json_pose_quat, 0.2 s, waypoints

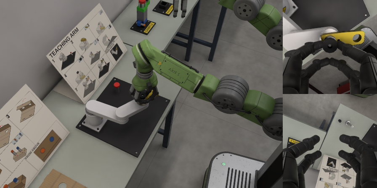R 588 -348 313, 1 1 -100, -25 97 1, 38, tips 18 -27 146, 18 27 147, -18 26 146, -18 -26 147. L 614 102 208, 0 0 -100, -76 -66 0, 21, tips 19 19 146, 18 -19 146, -18 -6 141, -18 5 141. Base. Camera 417 774 1155, 18 -58 -80, -95 -30 0
{"right": {"position": [0.588, -0.348, 0.313], "rotation": [0.003, -0.128, 0.992, 0.004], "gripper": 0.038, "thumb": [0.018, -0.027, 0.146], "index": [0.018, 0.027, 0.147], "middle": [-0.018, 0.026, 0.146], "ring": [-0.018, -0.026, 0.147]}, "left": {"position": [0.614, 0.102, 0.208], "rotation": [0.001, -0.910, 0.415, 0.002], "gripper": 0.021, "thumb": [0.019, 0.019, 0.146], "index": [0.018, -0.019, 0.146], "middle": [-0.018, -0.006, 0.141], "ring": [-0.018, 0.005, 0.141]}, "base": [0.000, 0.000, 0.000]}

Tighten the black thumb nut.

{"right": {"rotation": [0.003, -0.128, 0.992, 0.003], "middle": [-0.018, 0.025, 0.146], "ring": [-0.018, -0.026, 0.146]}, "left": {"position": [0.621, 0.106, 0.209], "rotation": [-0.001, -0.785, 0.620, 0.001], "gripper": 0.006, "thumb": [0.018, -0.003, 0.137], "index": [0.018, 0.012, 0.131], "middle": [-0.018, 0.009, 0.133], "ring": [-0.018, -0.010, 0.133]}}
